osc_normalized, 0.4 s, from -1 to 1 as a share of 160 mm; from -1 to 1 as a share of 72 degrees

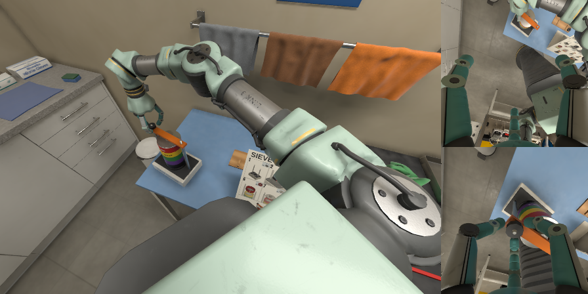R 643 -50 1065, 1 0 -100, -84 -55 -1, 39, tips 0 -27 147, 24 13 147, -24 13 147. L 478 70 1532, 0 0 -100, 0 -100 0, 142, tips 0 82 147, 71 -41 147, -71 -41 147. Base. Head -32 52. Camera 92 -40 1531, 52 -33 -79, -53 -85 0

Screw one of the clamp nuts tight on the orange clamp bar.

[0.000, -0.003, -0.003, -0.002, 0.001, 0.001, 0.49, 0.000, 0.011, 0.000, -0.016, -0.007, 0.000, 0.014, -0.012, 0.000, 0.000, 0.000, 0.000, 0.000, 0.000, 0.000, -1.00, 0.000, 0.000, 0.000, 0.000, 0.000, 0.000, 0.000, 0.000, 0.000, 0.000, 0.000, 0.000, 0.000, 0.000]
